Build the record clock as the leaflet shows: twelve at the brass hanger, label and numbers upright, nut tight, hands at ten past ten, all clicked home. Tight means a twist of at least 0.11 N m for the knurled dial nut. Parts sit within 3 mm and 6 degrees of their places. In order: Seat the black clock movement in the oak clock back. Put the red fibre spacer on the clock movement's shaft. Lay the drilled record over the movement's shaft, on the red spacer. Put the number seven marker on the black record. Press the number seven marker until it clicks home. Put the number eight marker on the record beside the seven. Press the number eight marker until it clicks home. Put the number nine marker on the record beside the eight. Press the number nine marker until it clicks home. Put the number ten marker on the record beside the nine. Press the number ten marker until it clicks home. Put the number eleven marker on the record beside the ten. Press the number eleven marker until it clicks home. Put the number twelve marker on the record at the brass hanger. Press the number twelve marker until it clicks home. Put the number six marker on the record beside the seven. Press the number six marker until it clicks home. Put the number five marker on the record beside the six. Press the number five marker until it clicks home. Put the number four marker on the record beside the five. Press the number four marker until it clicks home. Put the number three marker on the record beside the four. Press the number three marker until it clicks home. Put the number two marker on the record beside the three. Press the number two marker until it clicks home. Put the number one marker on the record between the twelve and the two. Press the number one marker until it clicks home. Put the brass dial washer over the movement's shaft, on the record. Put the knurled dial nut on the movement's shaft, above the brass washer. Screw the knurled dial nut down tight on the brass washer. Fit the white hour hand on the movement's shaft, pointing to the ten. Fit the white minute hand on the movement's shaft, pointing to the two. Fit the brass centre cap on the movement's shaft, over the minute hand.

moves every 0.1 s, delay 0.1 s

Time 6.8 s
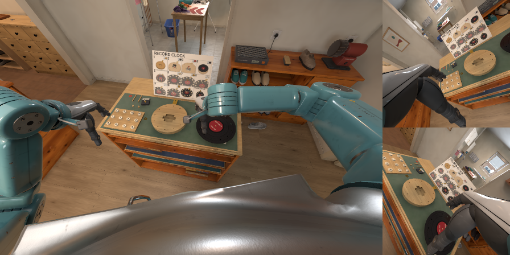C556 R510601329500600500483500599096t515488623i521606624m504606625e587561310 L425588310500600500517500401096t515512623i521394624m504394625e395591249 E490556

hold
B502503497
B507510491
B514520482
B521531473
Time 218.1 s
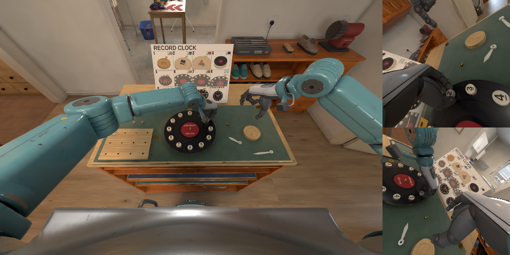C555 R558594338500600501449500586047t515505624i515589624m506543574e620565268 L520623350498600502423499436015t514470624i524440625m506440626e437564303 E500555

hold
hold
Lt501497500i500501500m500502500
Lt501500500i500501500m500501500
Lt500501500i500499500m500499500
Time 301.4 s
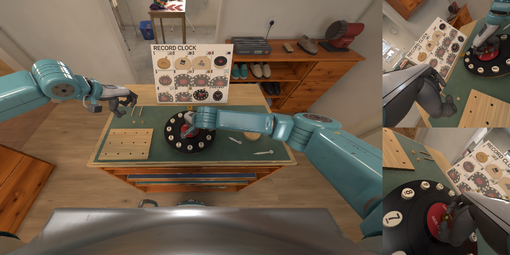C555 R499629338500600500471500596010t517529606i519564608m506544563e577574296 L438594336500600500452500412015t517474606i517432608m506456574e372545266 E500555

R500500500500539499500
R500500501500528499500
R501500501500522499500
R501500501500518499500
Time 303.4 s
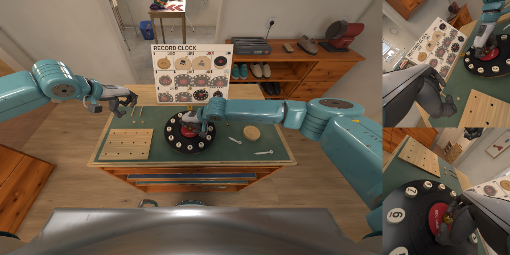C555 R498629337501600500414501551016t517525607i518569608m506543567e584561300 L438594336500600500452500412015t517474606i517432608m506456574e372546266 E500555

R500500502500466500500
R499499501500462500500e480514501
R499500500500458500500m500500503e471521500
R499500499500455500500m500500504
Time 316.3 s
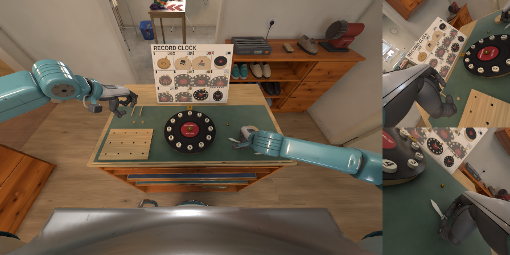C555 R558634322500600499516501599002t518534606i518558608m506544566e619571266 L438594336500600500452500412015t517474606i517432608m506456574e372546266 E500555

R499465501
R488463503
R469470508
R453481512e465512539
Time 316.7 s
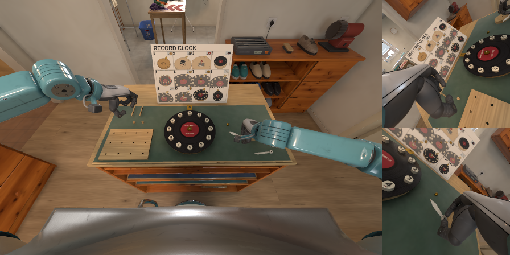C555 R555621323500600500516500599002t518534606i518558608m506544565e619567268 L438594336500600500452500412015t517474606i517432608m506456574e372546266 E500555

R447490514e457514540
R446495515e452515537
R446497514e449513532
R445498513e448510528
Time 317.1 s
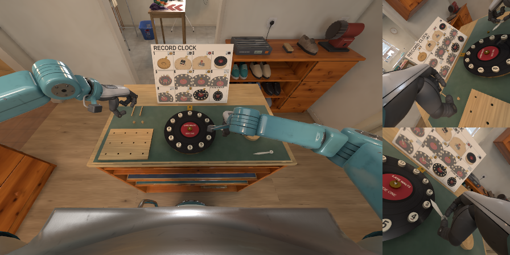C555 R533617329500600499516501599002t518534606i518558608m506544565e602573284 L438593336500600500452500412015t517474606i517432608m506456574e372545266 E500555

R445498514e447506524
R447500514e448503519
R449501513e450501515
R457505510e458501509
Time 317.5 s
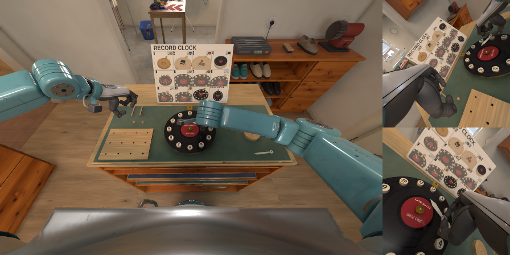C555 R510616335501600499516501599002t518534606i518558608m506544565e580576294 L438594336500600500452500412015t517474606i517432608m506456574e373546266 E500555

R470510507
R483511505
R493510502
R499506500
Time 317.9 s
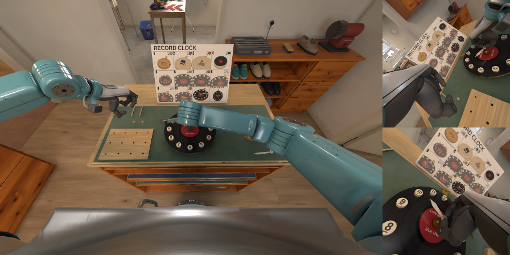C555 R499620338501600499516501599002t518534606i518558608m506544565e566576297 L438594336500600500452500412015t517474606i517432608m506456574e372545266 E500555

R501503500
hold
hold
hold
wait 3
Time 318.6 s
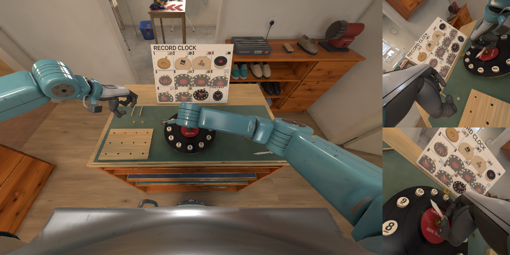C555 R499621338500600499516501599002t518534606i518558608m506544565e566577296 L438594336500600500452500412015t517474606i517432608m506456574e372545266 E500555

R500501500498504502500
R500502499496508504500
R500503499495509505500
R501504500495507504500
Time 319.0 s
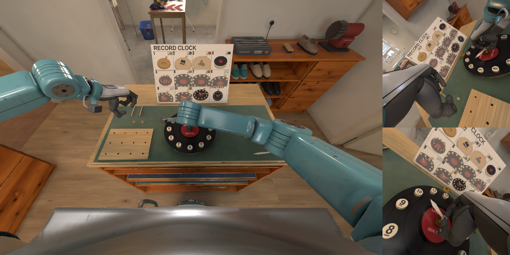C555 R499622337496600496523505597002t518534606i518558608m506544565e565578296 L438594336500600500452500412015t517474606i517432608m506456574e372545266 E500555

R501506500497504503500
R500508500
R500509500
R500507500
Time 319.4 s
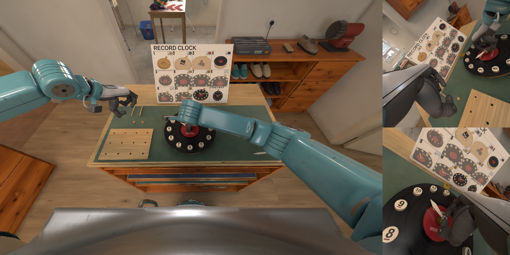C555 R499625337493599492528510596002t518534606i518558608m506544565e565580295 L438594336500600500452500412015t517474606i517432608m506456574e372545266 E500555

R500504500
R500502500
hold
hold
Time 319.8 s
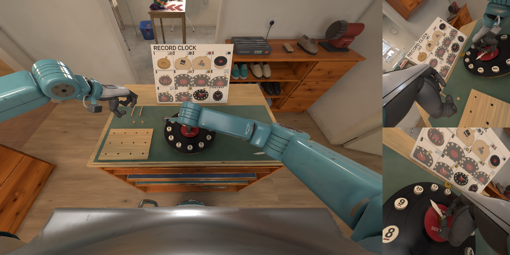C555 R499626337493599492528509596002t518534606i518558608m506544565e565580294 L438594336500600500452500412015t517474606i517432608m506456574e372545266 E500555

hold
R500503500t500505497i501495497m500500499
R500505500t500507497i501494497
R500508500m500500498
R500509500t500506497i501493497
